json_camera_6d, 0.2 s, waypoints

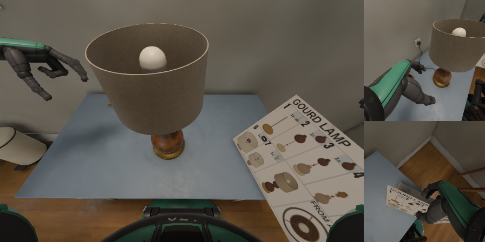R 437 -41 280, -50 52 70, 86 18 48, 46, tips 15 16 124, 24 77 125, 6 77 125, -10 41 66, -21 39 60. L -306 -95 318, 47 75 46, -57 66 -49, 79, tips 15 0 125, 24 -93 126, 6 -93 125, -10 -40 66, -21 -39 59. Base. Head 0 45. Camera 550, 0 -60 -80
{"right": {"position": [0.437, -0.041, 0.280], "rotation": [-0.117, -0.836, 0.536, 0.860, 0.184, 0.476], "gripper": 0.046, "thumb": [0.015, 0.016, 0.124], "index": [0.024, 0.077, 0.125], "middle": [0.006, 0.077, 0.125], "ring": [-0.010, 0.041, 0.066], "little": [-0.021, 0.039, 0.060]}, "left": {"position": [-0.306, -0.095, 0.318], "rotation": [0.673, 0.027, -0.739, -0.569, 0.658, -0.493], "gripper": 0.079, "thumb": [0.015, 0.000, 0.125], "index": [0.024, -0.093, 0.126], "middle": [0.006, -0.093, 0.125], "ring": [-0.010, -0.040, 0.066], "little": [-0.021, -0.039, 0.059]}, "base": [0.000, 0.000, 0.000], "head": [0.001, 0.785]}

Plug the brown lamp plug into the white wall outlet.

{"right": {"position": [0.453, -0.019, 0.271], "rotation": [-0.167, -0.815, 0.555, 0.883, 0.126, 0.452], "gripper": 0.046, "thumb": [0.015, 0.016, 0.124], "index": [0.024, 0.077, 0.126], "middle": [0.006, 0.077, 0.125], "ring": [-0.010, 0.041, 0.066], "little": [-0.021, 0.039, 0.060]}, "left": {"position": [-0.306, -0.095, 0.319], "rotation": [0.673, 0.027, -0.739, -0.569, 0.658, -0.493], "gripper": 0.078, "thumb": [0.015, 0.000, 0.125], "index": [0.024, -0.093, 0.126], "middle": [0.006, -0.093, 0.125], "ring": [-0.010, -0.040, 0.066], "little": [-0.022, -0.039, 0.059]}, "base": [0.000, 0.000, 0.000], "head": [0.002, 0.784]}
